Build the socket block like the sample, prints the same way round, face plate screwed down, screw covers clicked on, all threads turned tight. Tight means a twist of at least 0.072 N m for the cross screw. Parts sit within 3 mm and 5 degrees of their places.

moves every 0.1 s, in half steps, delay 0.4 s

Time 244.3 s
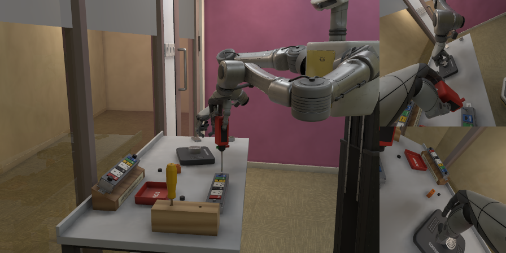C512 R518599657496599513406500465008t517533622i519568624m507547580r489543571e552521744 L529574598500600500534500406036t514477634i526425635m507424635r489453560e581537499

L504508500t500471492
Lt500471492
Lt500471492
L502508498t500471492
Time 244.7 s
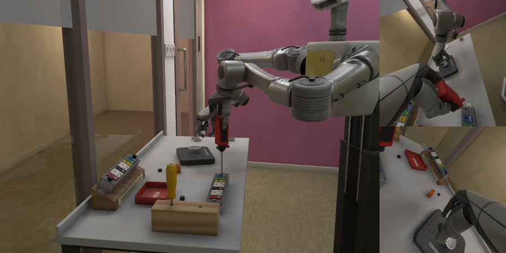C512 R518599657496599513406500465008t517533622i519568624m507547580r489543571e552521744 L529574598500600500534500406036t514477634i526425635m507424635r489453560e581537499

Lt500471492
Lt500471492
Lt500471492
Lt500471492
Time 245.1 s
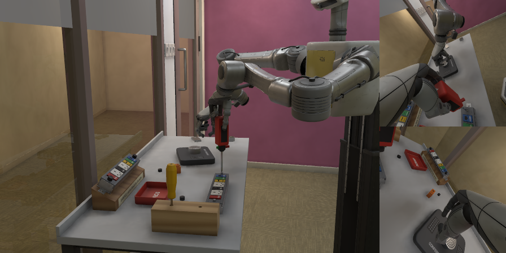C512 R518599657496599513406500465008t517533622i519568624m507547580r489543571e552521744 L529574598500600500534500406036t514477634i526425635m507424635r489453560e581537499

L504508500t500471492
Lt500471492
Lt500471492
L502510498t500471492
